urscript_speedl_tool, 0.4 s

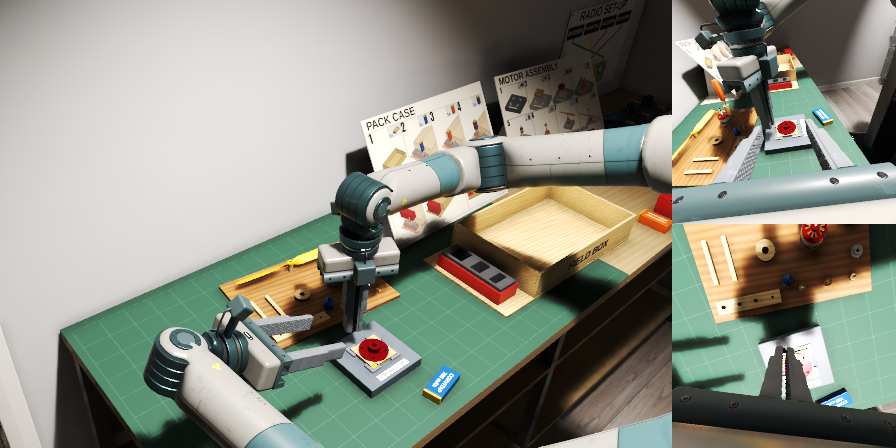R 65 764 830, -1 100 0, 97 1 26, 6. L 7 698 724, 71 37 60, 65 0 -76, 70. Base. Camera 835, 3 56 83, 100 -5 0

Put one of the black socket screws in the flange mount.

speedl(in_tool([-0.093, 0.040, -0.004, -0.01, 0.01, 0.16]), a=5) # right
rq_move(246) # right
speedl(in_tool([0.000, 0.001, -0.001, 0.00, 0.00, 0.00]), a=5) # left
rq_move(116) # left
set_base([0.000, 0.000, 0.000])
